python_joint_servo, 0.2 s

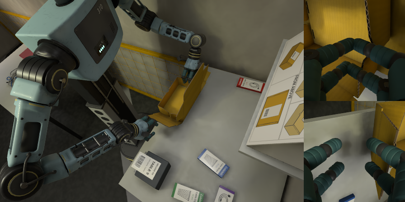R joints -12 69 -50 127 34 -29 -15, 247 -153 94, 22 51 -83, 23 80 55, 29, tips 18 -23 131, 19 22 131, -19 23 131, -19 -22 131. L joints 2 27 -20 90 62 -83 -92, 362 152 71, -15 -55 -82, 22 79 -57, 0, tips 19 4 126, 19 -5 128, -19 -11 130, -19 -3 124. Torso joints 871. Base. Camera 515 -429 854, -34 46 -82, 93 29 -22
right.servo_j([-0.217, 1.205, -0.875, 2.216, 0.585, -0.513, -0.261])
right.gripper.move(0.029)
right.move_thumb(0.018, -0.023, 0.131)
right.move_index(0.019, 0.022, 0.131)
right.move_middle(-0.019, 0.023, 0.131)
right.move_ring(-0.019, -0.022, 0.131)
left.servo_j([0.039, 0.478, -0.345, 1.573, 1.080, -1.448, -1.613])
left.gripper.move(0.000)
left.move_thumb(0.019, 0.004, 0.126)
left.move_index(0.019, -0.005, 0.128)
left.move_middle(-0.019, -0.011, 0.130)
left.move_ring(-0.019, -0.003, 0.124)
torso.move(0.871)
base.move(0.000, 0.000, 0.000)

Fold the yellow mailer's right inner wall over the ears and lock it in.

right.servo_j([-0.146, 1.096, -0.867, 2.275, 0.572, -0.693, -0.235])
right.gripper.move(0.038)
right.move_thumb(0.018, -0.028, 0.131)
right.move_index(0.019, 0.028, 0.131)
right.move_middle(-0.019, 0.027, 0.131)
right.move_ring(-0.019, -0.028, 0.131)
left.servo_j([0.037, 0.476, -0.346, 1.565, 1.081, -1.444, -1.619])
left.move_thumb(0.019, -0.009, 0.119)
left.move_index(0.019, 0.022, 0.109)
left.move_middle(-0.019, 0.022, 0.108)
left.move_ring(-0.019, -0.023, 0.109)
